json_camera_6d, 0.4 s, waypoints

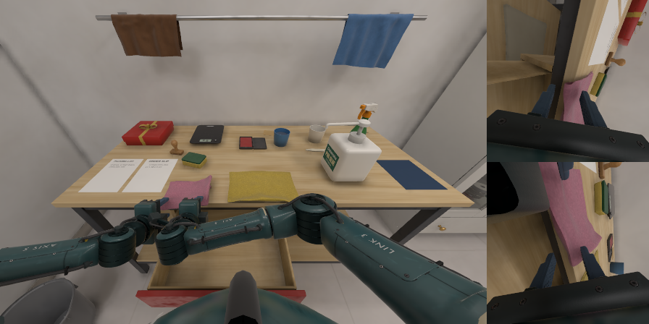R -147 150 545, -1 -10 100, 0 -100 -10, 45. L -266 156 550, 0 -11 99, 0 -99 -11, 45. Base. Head 0 38. Camera 1217, 0 -79 -62
{"right": {"position": [-0.147, 0.150, 0.545], "rotation": [-1.000, 0.000, -0.008, 0.000, -0.995, -0.098], "gripper": 0.045}, "left": {"position": [-0.266, 0.156, 0.550], "rotation": [-1.000, -0.004, -0.005, 0.004, -0.994, -0.105], "gripper": 0.045}, "base": [0.000, 0.000, 0.000], "head": [-0.001, 0.663]}

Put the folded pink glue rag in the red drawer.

{"right": {"position": [-0.147, 0.142, 0.552], "rotation": [-1.000, 0.000, -0.009, 0.001, -0.995, -0.098], "gripper": 0.045}, "left": {"position": [-0.265, 0.146, 0.557], "rotation": [-1.000, -0.004, -0.005, 0.005, -0.994, -0.105], "gripper": 0.045}, "base": [0.000, 0.000, 0.000], "head": [-0.001, 0.664]}
